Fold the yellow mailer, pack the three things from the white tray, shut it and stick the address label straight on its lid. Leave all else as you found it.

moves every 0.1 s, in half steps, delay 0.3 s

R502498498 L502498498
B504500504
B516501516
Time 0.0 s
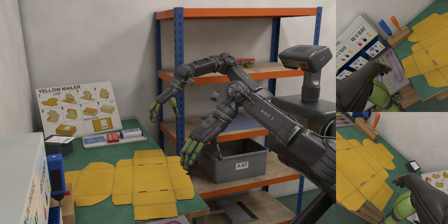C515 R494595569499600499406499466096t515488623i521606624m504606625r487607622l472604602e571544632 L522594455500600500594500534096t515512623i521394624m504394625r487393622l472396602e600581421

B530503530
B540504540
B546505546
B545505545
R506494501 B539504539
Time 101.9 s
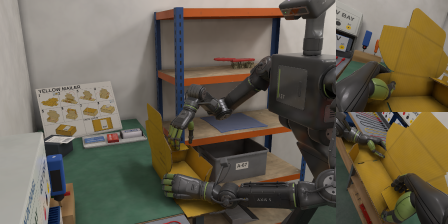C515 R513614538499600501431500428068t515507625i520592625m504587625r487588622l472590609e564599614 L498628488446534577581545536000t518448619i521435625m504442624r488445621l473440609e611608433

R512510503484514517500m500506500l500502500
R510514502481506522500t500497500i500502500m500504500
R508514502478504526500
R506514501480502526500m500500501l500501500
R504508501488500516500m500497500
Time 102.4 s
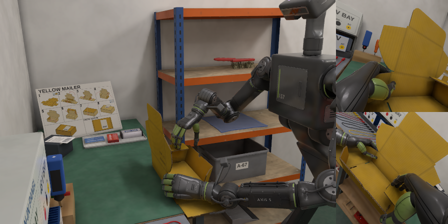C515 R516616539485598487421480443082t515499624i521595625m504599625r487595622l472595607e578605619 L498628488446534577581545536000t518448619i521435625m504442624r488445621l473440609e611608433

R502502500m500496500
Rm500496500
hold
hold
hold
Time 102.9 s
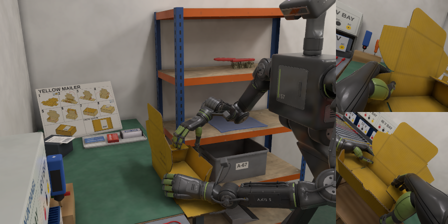C515 R516618539473594478423465446083t515498625i521596625m504597625r487595622l472596607e587607623 L498628489446534577581545536000t518448619i521436625m504442624r488445621l473440609e611608433

R504500501m499497500
hold
hold
hold
R500498500500496502500t500503500i500497500r500498500l500498501
R496500499497490503500t500512501i500492501m501496500r500496500l500496502
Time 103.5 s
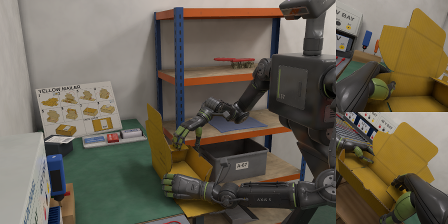C515 R516618539473594478423465446083t515498625i521595625m504596625r487595622l472596607e588607623 L498628488446534577581545536000t518448619i521435625m504442624r488445621l473440609e611608433

R497500497496488501500t501527500i500485501m501493500
R494500499496490501500t501531498i499483500m501491500r500495500l500496502
R495498497497490503500t503537492i499479498m500488499r500495500l500496501
R495498497497490503500t502523494i499487498m500492499
R495500497495490503500t501518493i500483496m500483498r500493500l500494500
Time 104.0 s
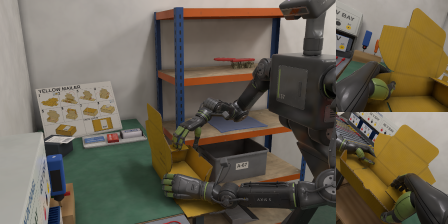C515 R515618539473593475427463442067t515508625i521589626m504592625r487592622l472593608e587605625 L498628489446534577581545536000t518448619i521435625m504442624r488445621l473440609e611608433

R494498499495488503500t500505498i500489498m500487499r500488500l499493500
R494498499497488503500t499496501i501497500m500493500r500491500l500494500
R495498497497490503500t498481504i501512502m500505501r500498500l500500499
Rt498473505i501519503m500512502r500505500l500505499
Rt498474503i500516501m500512501l500505499
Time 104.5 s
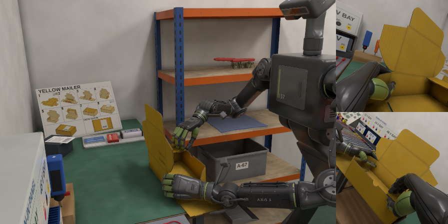C515 R513618538473591469434459437013t517540619i520564623m504573624r487582622l473583610e585601629 L498628488446534577581545537000t518448619i521435625m504442624r488445621l473440609e611608433

Rt499483501m500509501
Rt500494500i500503500m500506500
hold
Rt500502500
Rm500500501
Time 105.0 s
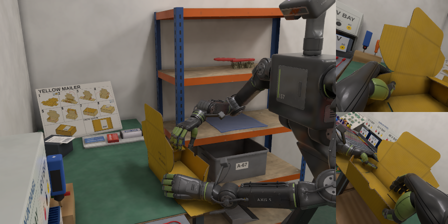C515 R513618538474590466438457434056t515511624i521582625m504583625r487583622l472585609e584599630 L498628488446534577581546537000t518448619i520435625m504442624r488445621l473440609e612608433

R500500498506500499500t500503500i500498500m500496500r500498500l500498500
R500502498516500499500t500501500m500495500
R501502496524502501500i500497500m500495500r500497500l500497500
R501504496528502502500m500495500
R498504498522498501500i500495500m500495500r500496500l500496500
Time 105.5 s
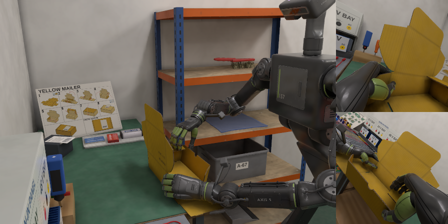C515 R513618538474591468438459434059t515510624i521582625m504586625r487583622l472585609e584599630 L498628488446534577581546537000t517448619i520435625m504442624r488445621l473440609e612608433

R498502498512492503500m500495500
R496502499505486505500i500495500m500495500r500495500l500494500
R496502501501482504500i500496500m500495500r500496500l500496500
R496502501500486502500m500495500 Lm501511494
R498500500500492502500m500495500
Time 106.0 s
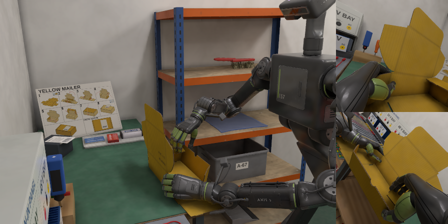C515 R512620537472595486440471426054t516510624i521577625m504581625r487578622l472580609e578600626 L498628488446534577581546537000t518448619i520435625m504442624r488445621l473440609e612608434

Rt500513499i500495499m500497499r500496500l500497500
Rt501530495i499487497m500494498
Rt503543488i499480494m500490497
Rt502533489i499484495m500492498
Rt501520493i500487497m500490499r500495500l500495500
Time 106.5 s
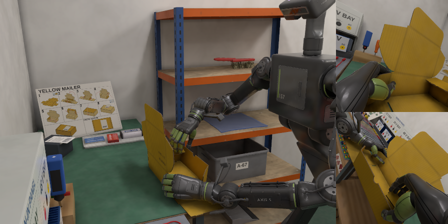C515 R511620537471594483449470420048t516511624i521572625m504576625r487574622l472575609e576597628 L498628488446534577581546537000t518448619i521435625m505442624r488445621l473440609e612608433

Rt499504500i500494500m500493500r500491500l500490500
Rt498497502i501496501m500496501r500491500l500490500
R500502498t497493503i500499501m500501502r500493500
R502510500i500498501m500500502r500493500l501494500
R502514502t498495502m500501502
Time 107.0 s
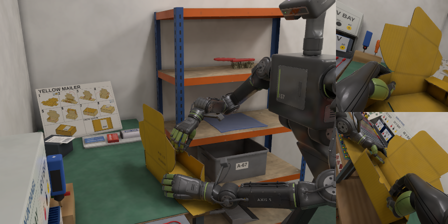C515 R511620538471594483448470420005t518541619i520558623m504565623r487567622l472569609e576597628 L497628488446534577581546537000t518448619i520435625m505442624r488445621l473440609e612608433

R500516502t499496502i500500501m500498500l500496500
R500512502i501500500m500497499r501496499l500497500
Rr501496499l500497500
Rm500498500r500498499
Rt500499500i500500501r500498499
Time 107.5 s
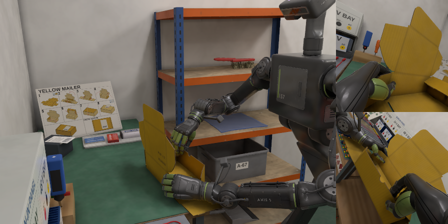C515 R510622538471594483449470420012t516532623i520556624m504564625r487558622l473559609e577597628 L497628488446534577581546537000t518448619i520435625m505442624r488445621l473440609e612608434

hold
R502502502503504497500t500499500i500501500r500499500
R500502502510512492500t500496500i500505500m500504500r500504500l499506501
R498502502519520488500i500509500m500506500r500507500l499510500
R497500503521520486500t500487500i500520500m500516500r499519500l500520500
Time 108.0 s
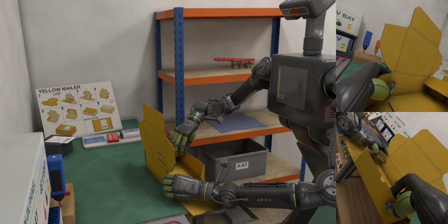C515 R510623537471594483449470420013t515530624i521557625m504561625r487558622l473556609e577597628 L497628488446534577581546537000t518448619i520435625m505442624r488445621l473440609e612608434

R497500503517516487500t500496500i500510500m500506500r501506499l501509500
R497500503510510492500t500487500i500515500m500513500r500518499l500515500
R497498503505504495500t500496500i500505500m500504500r501511499l500507500
R499498504503500495500t500489500i500511500m500511500r500518499l500513499
R500498502501498494500t500496500i500504500m500504500r500511500l501506499
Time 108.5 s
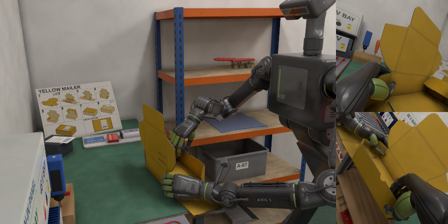C515 R510623539479598500436486425036t515521624i521572625m504573625r487571622l472572610e571600621 L498628488446534577581546537000t518449619i520435625m505442624r488445621l473440609e612608434

R500498502501498496500t500491500i500508500m500511500l501506500
R499496504501498496500t500495500i500504500r500500501l500504500
R499496504501498496500t500492500i500507500m500513500r500502501l500505500
R500498502501496496500m500509500
R499498504501496496500t500493500i500507500r499506500l500505499
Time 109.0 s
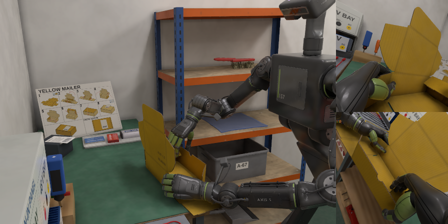C515 R510623539483599504435492425056t515511624i521583625m504582625r488589621l473585609e569599620 L498628488446534577581546537000t518449619i520435625m505442624r488445621l473440609e612608434

R499498506501492496500m500501500r499506500l500505498
R495498511501480496500r499506500
R493498513501470496500m500499500
R493498515501466496500
R493498515501464496500r500499500
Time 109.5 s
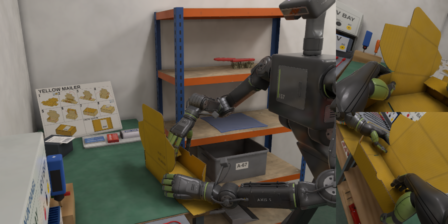C515 R509623541487599504438495422077t515502624i521592625m504595625r488593621l473591608e568597620 L498628488446534577581546537000t518449619i520435625m505442624r488445621l473440609e612608434

R491496514498464498500r500498500
R491496514498464498500m500498501
R489498514498464498500m500497501
R489498514499464496500
R489498512499464496500m500496500
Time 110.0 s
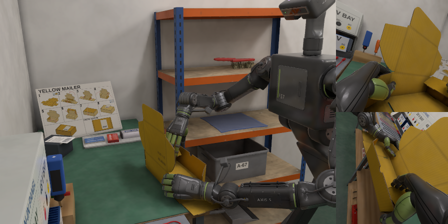C515 R506622544489599499469496405079t515500624i521593625m504595625r487595622l473593608e564590624 L498628488446534577581546537000t518449619i520435625m505443624r488445621l473440609e612608434

R488498510499464496500
R486500509499464494500m500496500
R484498509499466494500m500496500
R484498507499466494500
R486498507501468496500m500495500
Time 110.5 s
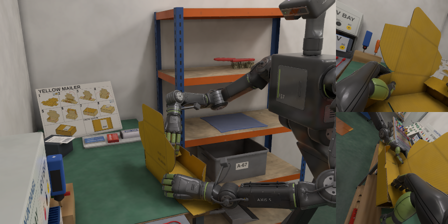C515 R503622547493600495501495400079t515500624i521593625m504595625r487595622l473593608e559588621 L498628488446534577581546537000t518449619i520435625m505442624r488445621l473440609e612608434

R493498505500480498500
hold
hold
R502500498502500500500t500503500i500499500m500498500r500493500l500497501
R503500497t500509501i500495501m500497500
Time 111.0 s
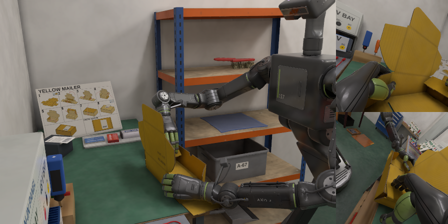C515 R499622549500600493529493405078t515500624i521593625m504594625r487595622l473593608e552586613 L497628488446534577581546537000t518449619i520435625m505443624r488445621l473440609e612608434

R503500495502498498500m500498500
R503500495
R503500495500498498500
R504498493500496500500t500503499i500497499m500498500r500498500l499500500
R502498492500496500500
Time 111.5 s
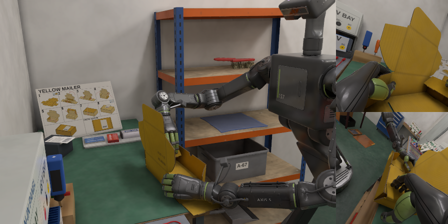C515 R500622548500600494530494405069t515507625i521590626m504592625r487588622l473588609e551586612 L498628488446534577581546537000t518449619i520435625m505442624r488445621l473440609e612608434

R502498492t500503499i500497499m500497500r500497500l499499500
R504498493500498500500t500505500i500495500m500495500r500495500l500497499
R504498493t500505500i500495500m500494500r500495500l500497499
R504500491t500505500i500495500m500495500r500495500l500497499
R503504486t500505500i500496500m500495500r500496500l499498499
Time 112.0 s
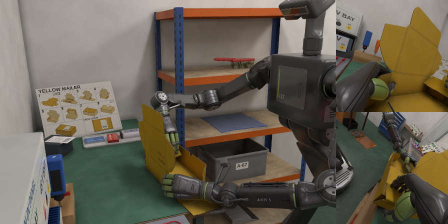C515 R500622547502600494532493406062t515511624i521586625m504590625r487586622l473585610e550586610 L497628488446534577581546537000t518449619i520435625m505443624r488445621l473440609e612608434

R502512490
R499516496502498500500t500505499i500496500m500496500r500496500l500497500
Rt500505499i500496500m500496500r500499500l500497500
R500502498502500500500t500505500i500496500m500496500r500499500l500496500
Rt500504500i500496500m500496500r500499500l500497500
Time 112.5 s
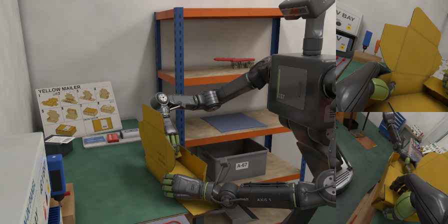C515 R500623544502600493533493406050t515517624i521580625m504583625r487579622l472581609e550587609 L498628488446534577581546537000t518449619i520435625m505443624r488445621l473440609e612608434

Rt500505500i499496500l500497500
Rt500507499i499495500m500496500
Rt500509498i500495499r500499500l500498500
Rt500511498i500495499m500496499r500498500l500498500
Rt500512498i500494499m500496499l500497500
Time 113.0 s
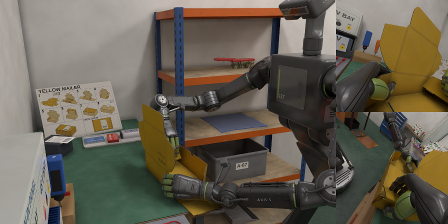C515 R500625544502600495534495406043t515519624i521576625m504579625r487577622l472576609e550587608 L498628488446534577581546537000t518449619i520435625m505443624r488445621l473440609e612608434

R502498498t500512498m500496499r500498500
Rt500512498i500494500m500496500r500498500
Rl500499500
R502500498t500513497i500494499r500498500
R500504500504500501500t500515496i500493498m500496499r500498500
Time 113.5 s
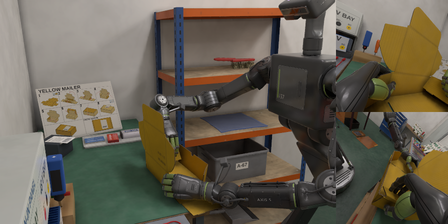C515 R500625544502600495534495406036t516523624i521573625m504576625r487575622l472572609e550587608 L498628488446534577581546537000t518449619i520435625m505443624r488445621l473440609e612608434

R500510502506500501500t500518496i500492498m500495499r500497499
R500516502508502502500t500518496 Lm500510495
R500520502508502502500t500519495i499491498m500494499l500498500
Rt500520494i499490498m500493499
Rt501520494r500498500
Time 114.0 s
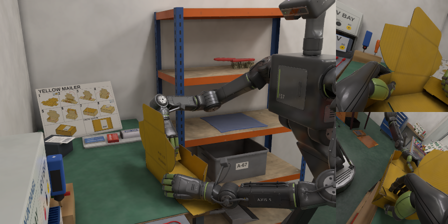C515 R500625544501600496534496406034t516524624i521571625m504575625r487573622l472572609e550587608 L498628488446534577581546537000t518449619i520435625m505442624r488445621l473440609e612608434

L500502500
hold
Rt501522494i500489498
hold
Rt501524493i500488497m500492499r500497500
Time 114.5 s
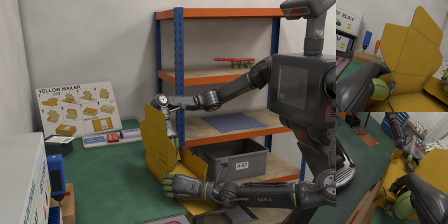C515 R500626544500600498534498406033t516525624i521571625m505575624r487573621l472570609e549586607 L498628489446534577581546537000t517449619i520435625m504442624r488445621l473440609e611608434

Rt501525492i499487497
R500518502t502526492
R500512502t501524493i499488498
R500504500t501516496i500492498m500495499r500498500
R502498498t500504499i500498500m500498500r500499500
R502494498504500501500t500499500i500501500m500501500r500501500l500501500
R503490503t500498500i500503500m500503500r500503500l500503500
R503488505500498502500t500501500i500500499m500501500r500501500l500501500
R505488507498498500500t500499500i500501500m500502500r500502500l500503500
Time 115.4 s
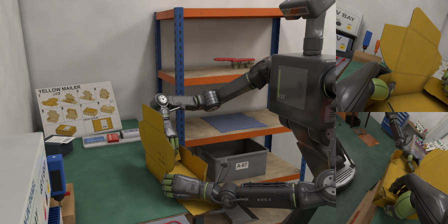C515 R500625544500600499534499406034t516523624i521571625m505575625r487573622l472570609e549586607 L497628488446534577581546537000t518448619i520435625m504443624r488445621l473440609e611608434

R505490507496498499500t500492500i500506500m500507500r500507500l500511500
R505492507496500501500t499488500i500511500m500512500r500510500l501514500
R504494509496502501500t499491500i500508500m500508500r500506500l500510500
R505494507496504499500t499490500i499513500m500507500r500508500l500509499
R505494507496506499500t500493500i499510500m500502500
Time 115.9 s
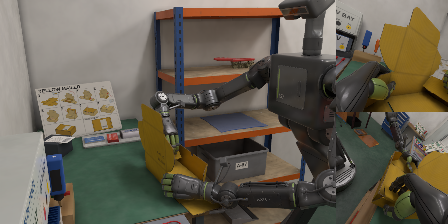C515 R500623545500600497535497406045t516519624i521578625m505581625r487578622l472578610e549586609 L497628488446534577581545537000t517448619i520435625m504443624r488445621l473440609e612608434

R507494508496512499500t500491500i499512499m499505500r500508500l501506499
R509496506496516499500t500493500i500503500m499504500r500506500
R514496501498524500500t500494500m499504500r500505500l501503499
R519498498500534500500t500495500i501499500m500505500r500504500l500504498
R519498498500536502500
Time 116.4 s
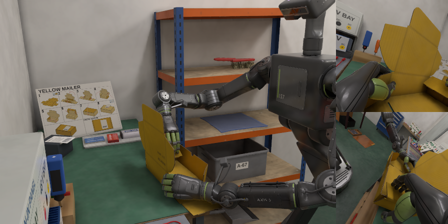C515 R501621548500600493528493404073t515505624i520595625m504591625r487590622l472591608e552586613 L497628488446534577581546537000t517448619i520435625m504443624r488445621l473440609e612608434

R519498496500536502500i500501500m500504500r500502500l499504499
R518498494502536502500l500501500
R517500489502536502500t500499500r500501500
R517500487501536504500r500501500l501500500
R517498487503536505500t500501500m500497500r500499500l500499500
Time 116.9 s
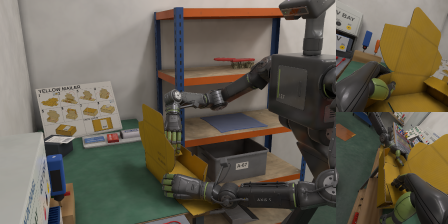C515 R505621547497600493497493400082t515499624i521595625m504598625r487595622l472596606e560589621 L498628488446534577581546537000t517448619i520435625m504443624r488445621l473440609e612608434

R513498486503536505500t500501500m500496500r500499500l499500500
R512500484503536505500t500502500i500498500m500499500r500498500l499499500
R512500482503536505500i500499500m500496500
R510500484503532503500l500502499
R506500489503518503500m500496500
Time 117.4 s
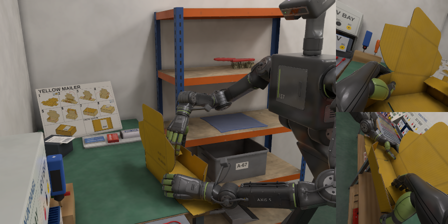C515 R509621544490599498460494409081t515499624i521595625m504596625r487595622l472593608e566591626 L498628488446534577581546537000t517448619i520435625m504443624r488445621l473440609e612608434

R503498497502506500500m500497501
R502498500m500497501
hold
hold
R500500500500496500500t500504501i500497501m500499500r500497500l499500500
